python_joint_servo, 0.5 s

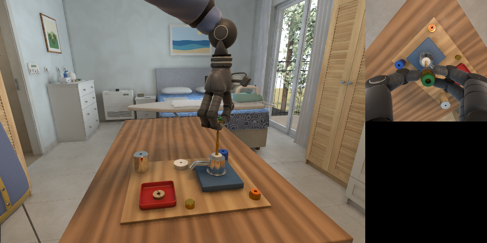R joints 130 2 -122 75 -73 46 -70, 837 88 1013, 0 0 -100, -66 -75 0, 23, tips 0 -23 158, 15 23 160, -15 23 159. Torso joints 449. Base. Camera 699 -468 1197, 5 96 -28, 100 -5 -1
arm.servo_j([2.275, 0.032, -2.125, 1.305, -1.277, 0.809, -1.229])
arm.gripper.move(0.023)
arm.move_thumb(0.000, -0.023, 0.158)
arm.move_index(0.015, 0.023, 0.160)
arm.move_middle(-0.015, 0.023, 0.159)
torso.move(0.449)
base.move(0.000, 0.000, 0.000)

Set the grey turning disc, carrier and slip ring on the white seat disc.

arm.servo_j([2.247, 0.038, -2.116, 1.323, -1.258, 0.773, -1.203])
arm.gripper.move(0.009)
arm.move_thumb(0.000, -0.020, 0.157)
arm.move_index(0.015, 0.019, 0.158)
arm.move_middle(-0.015, 0.020, 0.158)
